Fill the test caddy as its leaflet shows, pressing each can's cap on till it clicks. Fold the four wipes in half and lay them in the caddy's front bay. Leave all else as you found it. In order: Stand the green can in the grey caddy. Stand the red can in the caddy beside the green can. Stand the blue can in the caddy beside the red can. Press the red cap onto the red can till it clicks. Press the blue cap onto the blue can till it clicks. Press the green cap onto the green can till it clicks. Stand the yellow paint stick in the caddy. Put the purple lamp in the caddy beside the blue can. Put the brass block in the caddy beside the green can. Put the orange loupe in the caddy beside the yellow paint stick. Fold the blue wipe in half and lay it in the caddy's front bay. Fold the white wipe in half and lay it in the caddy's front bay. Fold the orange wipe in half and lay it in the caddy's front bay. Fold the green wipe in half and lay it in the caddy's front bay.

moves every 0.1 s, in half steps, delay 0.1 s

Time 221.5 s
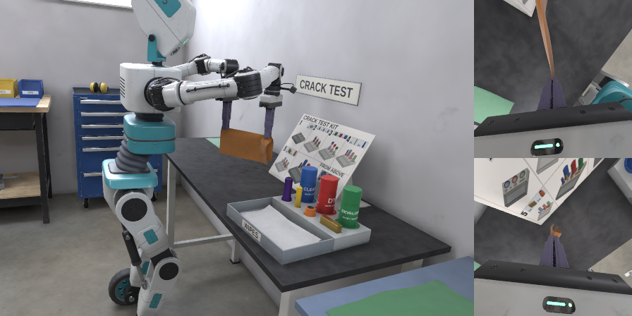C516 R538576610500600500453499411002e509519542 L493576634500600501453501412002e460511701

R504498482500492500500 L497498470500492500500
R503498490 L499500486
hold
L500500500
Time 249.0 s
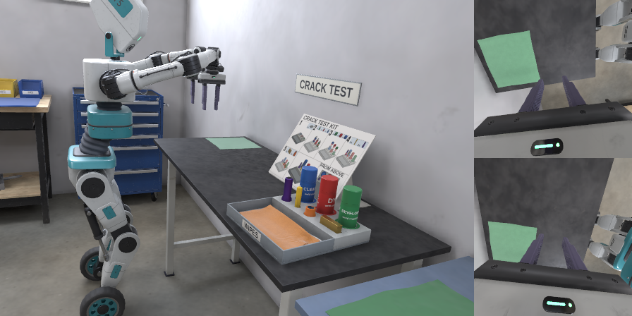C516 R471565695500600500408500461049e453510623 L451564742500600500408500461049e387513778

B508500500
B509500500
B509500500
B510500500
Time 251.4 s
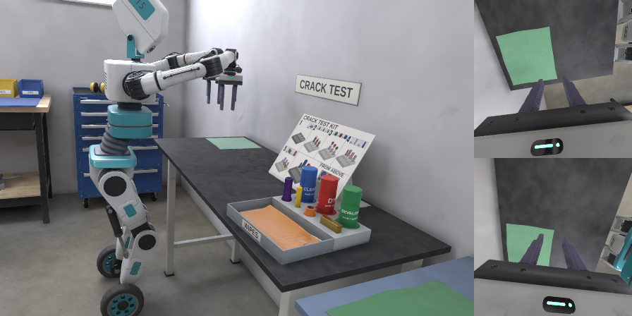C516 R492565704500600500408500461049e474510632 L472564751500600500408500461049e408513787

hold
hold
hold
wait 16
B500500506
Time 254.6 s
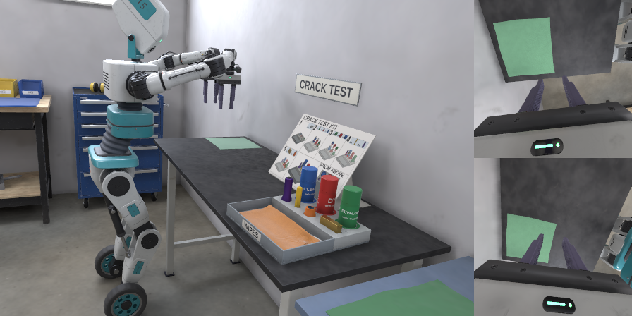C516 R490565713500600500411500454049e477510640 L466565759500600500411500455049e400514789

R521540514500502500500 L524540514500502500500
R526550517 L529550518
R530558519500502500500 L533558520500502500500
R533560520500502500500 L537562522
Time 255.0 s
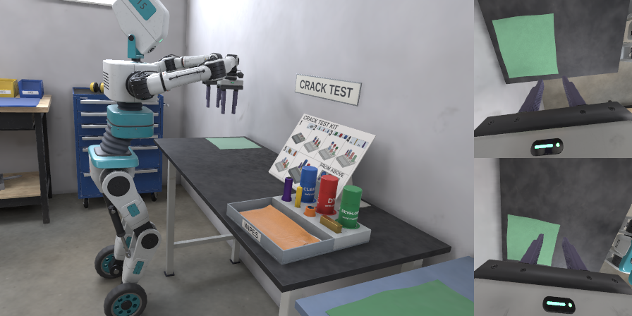C516 R495574716500600499411499455049e478516644 L472574762500600500410499456049e403519788

R533562520502502499500 L539562523502502499500
R534564521502502499500 L537562522
R533562520 L537562522500502497500
R534562521500504497500 L537562522499504498500
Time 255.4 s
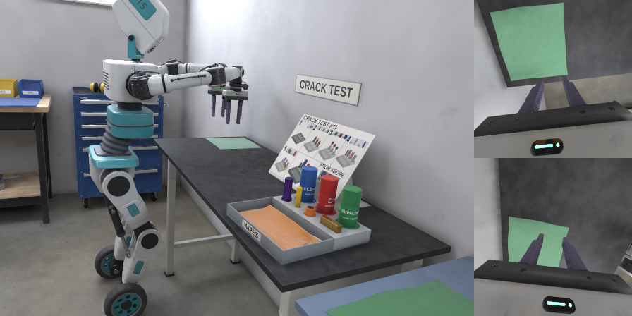C516 R502588720499600500410499457049e477524651 L480588767499600500410499457049e408526784

R534562521 L537562522
R533562520502502499500 L537562522502502499500
R530562519 L534562521
R525562516500502500500 L529562518502502499500
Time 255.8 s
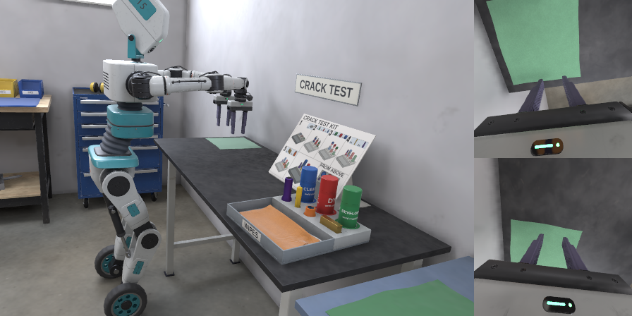C516 R509602725499600500409499459049e475532659 L488602772499600500409499459049e415534777

R516560510 L519560511
R509554505 L509556505
R504542502500500497500 L504542502
R501528502 L503528500
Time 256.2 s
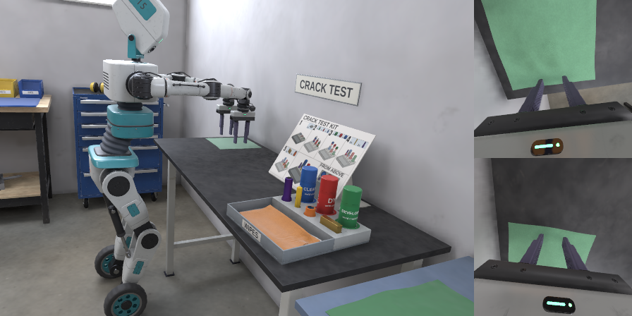C516 R513615727499600499409499459049e472539664 L492615774499600500409499460049e417540772

R500514500 L500516500
R500504500
hold
hold
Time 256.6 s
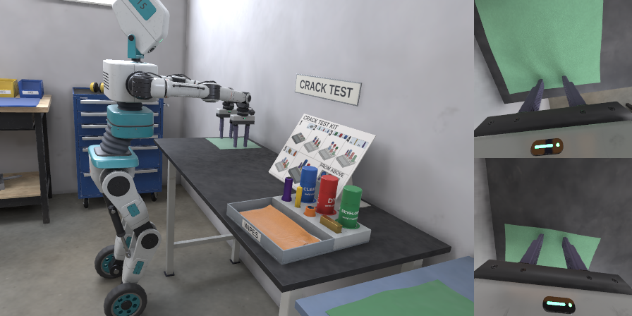C516 R513618727500600500409500459049e472540664 L492618774500600500409500460049e417541772

R500500500
R500502500 L500502500
R500504500 L500504500
R500504500
R500504500 L500502500
L500504500
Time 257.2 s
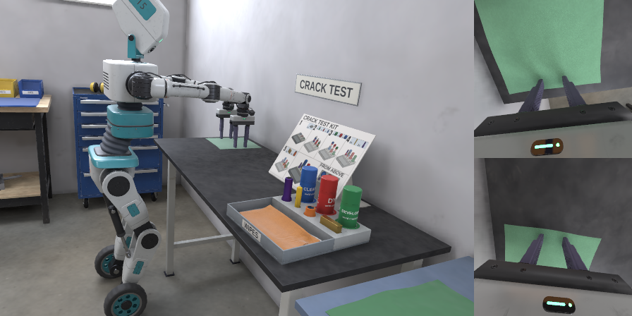C516 R513618727500600500409500459049e472540664 L492618774500600500409500459049e417542772

R500504500
R500506500 L500504500
R500506500500500500494 L500506500500500500494
R500508500
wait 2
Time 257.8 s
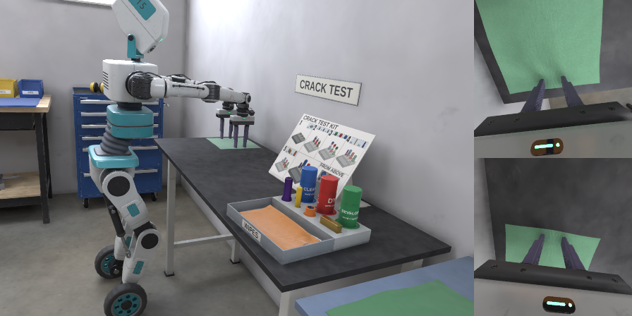C516 R512618727500600500409500459044e472540664 L492618774500600500409500459043e417542772

R501506502500500500493 L500506500500500500494
hold
R501508502
hold
R501506502500500500493 L502506499498500501493
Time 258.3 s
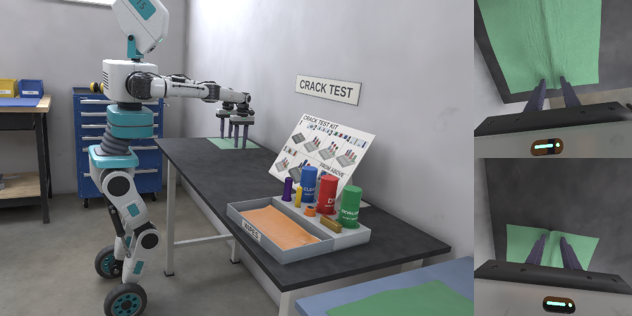C516 R512618727500600500409500459037e472540665 L492618774500600501409500459038e417542772

hold
R500508500
L500508500
R501508502501500502493 L500508500500500500494
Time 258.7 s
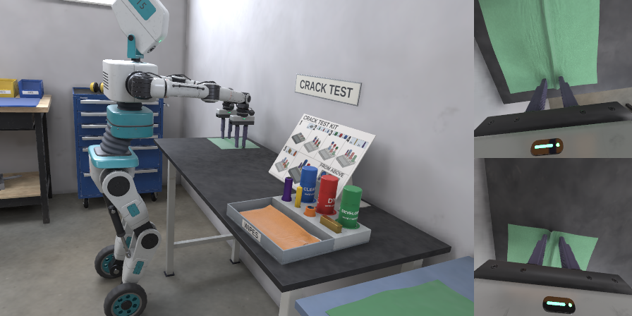C516 R512618727500600499409500459031e472540665 L492618774500600500409500459031e417542772

R501506502
L500506500
hold
R500508500500500500494 L500506500500500500493
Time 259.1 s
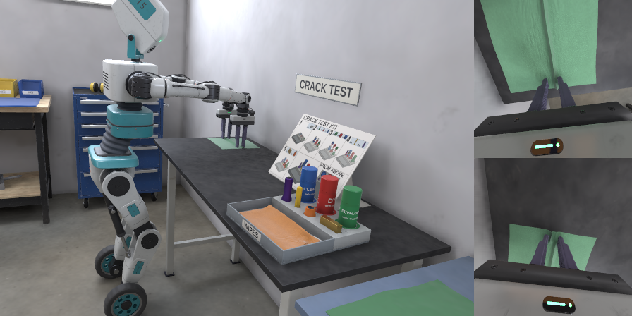C516 R512618727500600500409500459024e472540665 L492618774500600500409500459025e417542772

hold
R502506499
hold
R500508500500500500493 L500508500498500501494
hold
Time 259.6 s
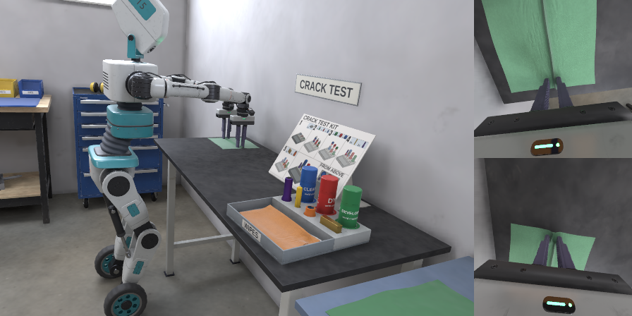C516 R512618727500600500409500459012e472540665 L492618774500600500409500459013e417542772

hold
L500506500
R502508499500500500496 L500506500500500500495
hold
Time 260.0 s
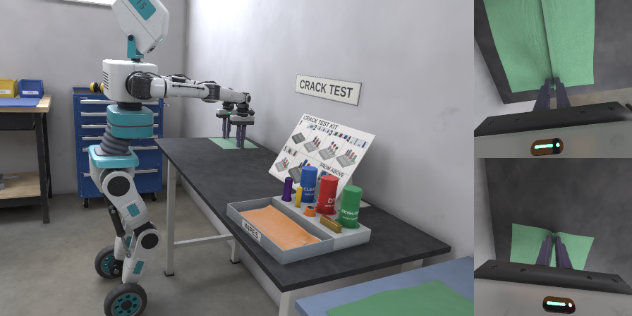C516 R512618727500600500409500459007e472540664 L492618774500600500409500459007e417542772

R502510499 L501508502
hold
R502508499500500500495 L501508502500500500495
hold
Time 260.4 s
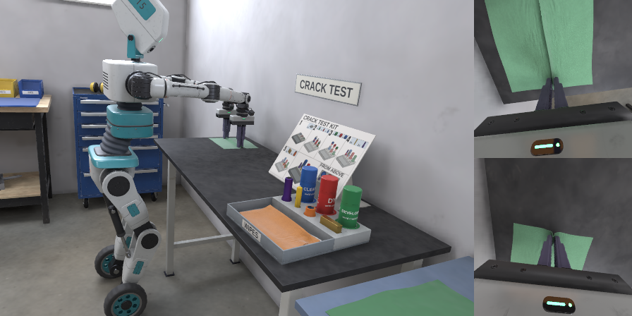C516 R512618727500600500409500459003e473540664 L492618773500600500409500459002e417542772

hold
L501506502
hold
hold
hold
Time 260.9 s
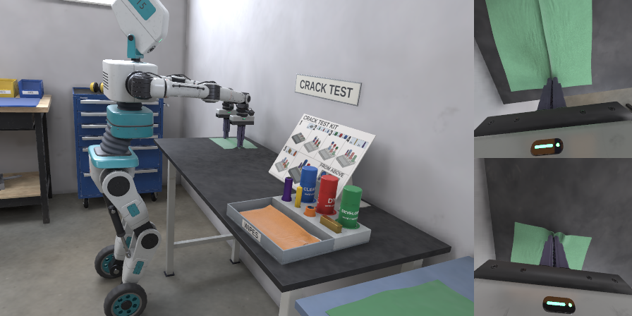C516 R512618727500600500409501459003e473540664 L492618773500600500409500459002e417542772

hold
L501508502
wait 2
R502498499498500501500 L501496502
R500484497 L500482500
R498466497 L497464500
R495450497500502500500 L493452498
R493444495 L492446496
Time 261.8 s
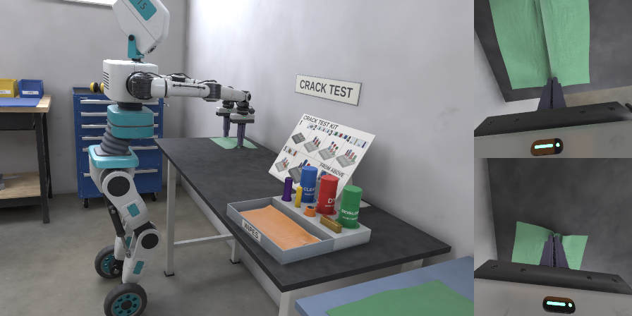C516 R512613727500600500409500459003e474536662 L491613773500600500409500459002e416538775

R495442497 L496442498498502501500
R495442497 L495440497
R495442497 L492440496
R493442495 L492442496500498500500
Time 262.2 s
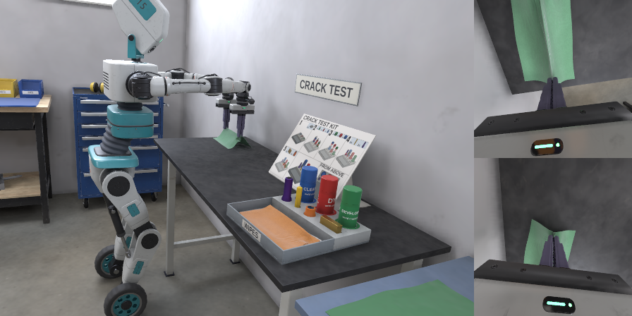C516 R511600726500600500408500460003e475529660 L490600773500600500408500460002e415531777

R494444492498498501500 L491446492
R496452485498494501500 L488452484501496502500
R495460478500492500500 L485460474501492502500
R497470470500490500500 L479470463500490500500
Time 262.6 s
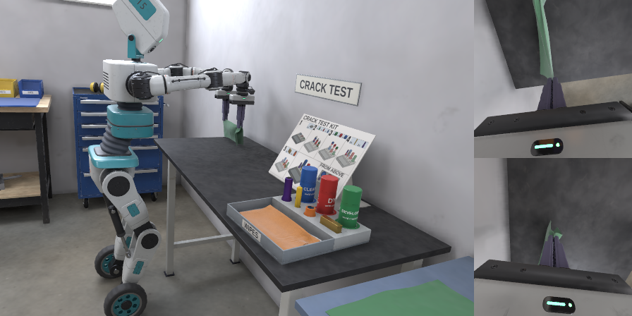C516 R509589724500600500410500457003e476524656 L488588770500600500410500457002e413526779

R497476464500488500500 L474476454498488501500
R496484460498484501500 L470484445498484501500
R497490454498480501500 L469488438500480500500
R496492452498480501500 L468490436500480500500
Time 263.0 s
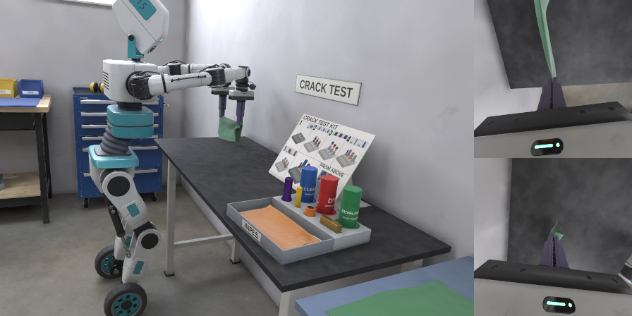C516 R509584715500600500415500448003e479521646 L482584759501600500415501448002e410523782

R496492452500482500500 L468492434498480501500
R496492452500480500500 L468494434500480503500
R496492452498480501500 L468492431500482503500
R495492455498480501500 L468492431498482501500
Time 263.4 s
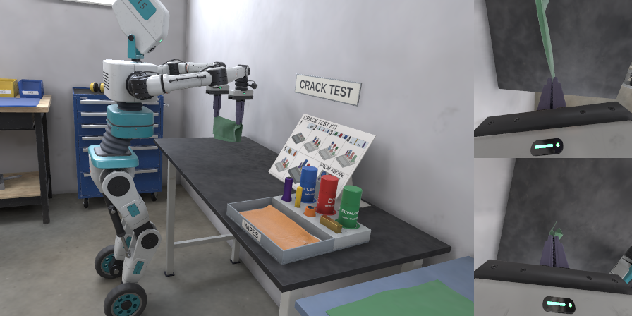C516 R508582705500600500424500435003e480520634 L475582744500600500424501435002e410521781

R495492455500480500500 L470492432498480501500
R494492457500482500500 L470492432498480501500
R494492457500482503500 L470492429500480500500
R494490457498480501500 L470492429500480500500
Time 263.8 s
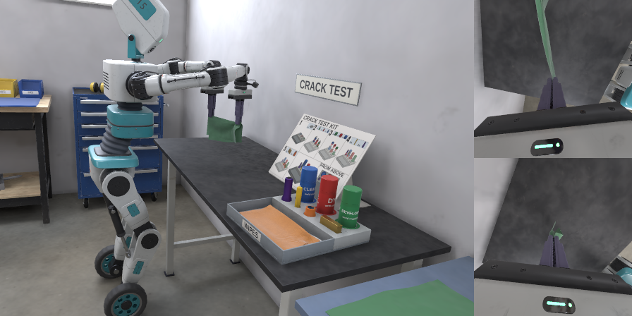C516 R507580695500600500434500425003e481520624 L468580729500600500434500425002e412519778

R493490455498480501500 L471490431498480501500
R491492456500480500500 L473490430498480501500
R492492458500480500500 L472492428500482500500
R492492458498480501500 L472492428500482500500
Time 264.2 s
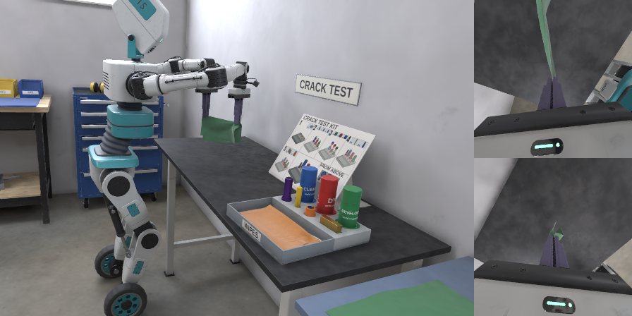C516 R505578685500600500446500416003e480520614 L462578713500600500446500416002e416517771

R491492459498482501500 L476492430498480501500
R492492463500484500500 L478492436498482501500
R492494468500484500500 L480494445500486500500
R494496477498488501500 L485496458500488500500
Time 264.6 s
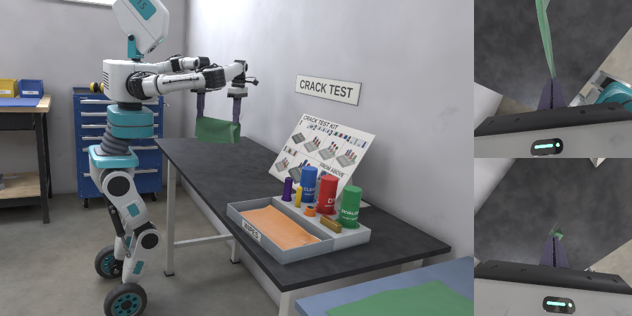C516 R503576677500600500458500409003e478520606 L457576698500600500458500409002e419514762

R496496485498492501500 L491496472500492500500
R497498492 L494498487498496501500
hold
hold
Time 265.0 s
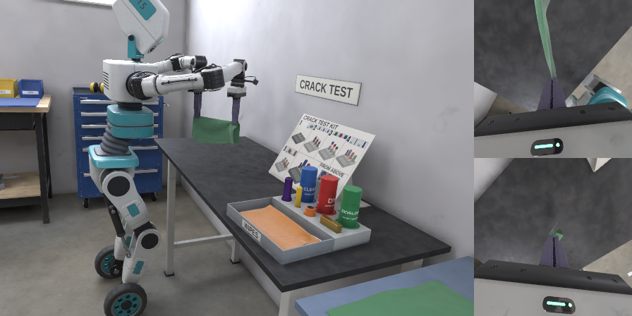C516 R502576674500600499463499407003e477520604 L455575693500600500463500407002e420513760

hold
hold
hold
hold
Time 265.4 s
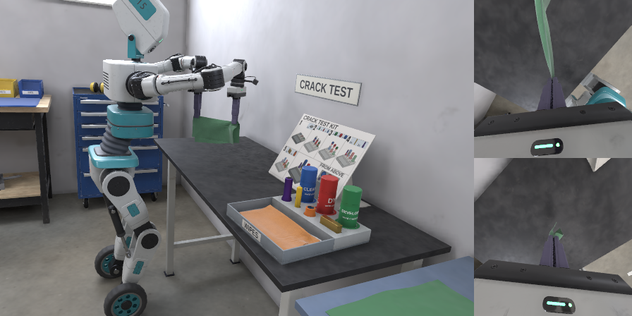C516 R502576674500600499463499407003e477520605 L455575693500600499463500407002e420513760

hold
hold
hold
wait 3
B495500500
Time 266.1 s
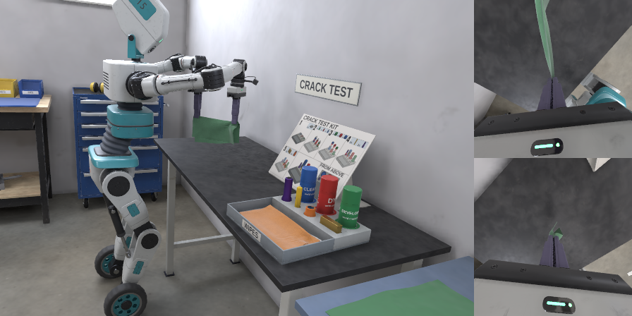C516 R502576674500600499463499407003e477520605 L455576693500600499463500407002e420513760

B484500500
R499498498 B471500500
B460500501
B450500501
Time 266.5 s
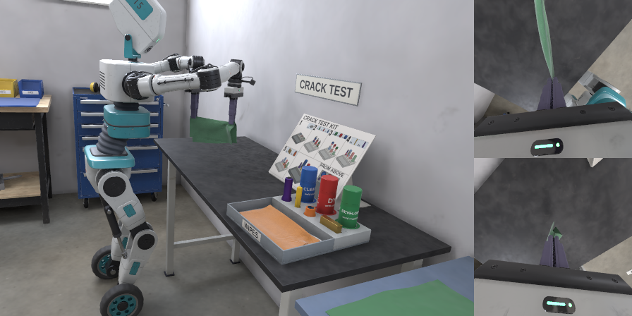C516 R495576670499600499463499407003e467520600 L447576689500600499463499407002e410513755

B443500501
B439500501
B438500501
B440500501
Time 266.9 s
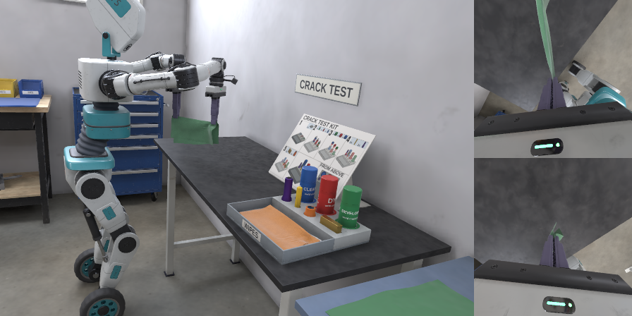C516 R472576659500600499463499407003e444520588 L424575678500600499463500407002e386513743

B444500501
B451500501
B460500500
B471500500
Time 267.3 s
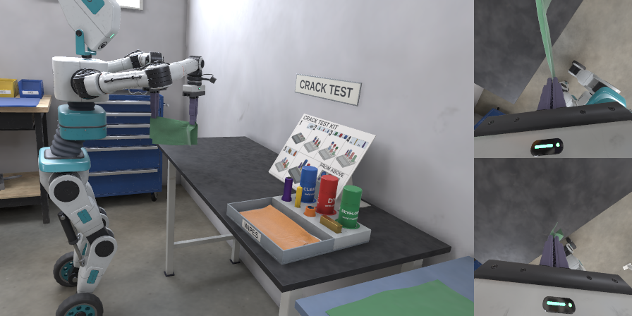C516 R450576648500600499463499407003e424520578 L403575667500600500463500407002e366513733

B483500500
hold
R504502502500500500500 B501500496
B502500490
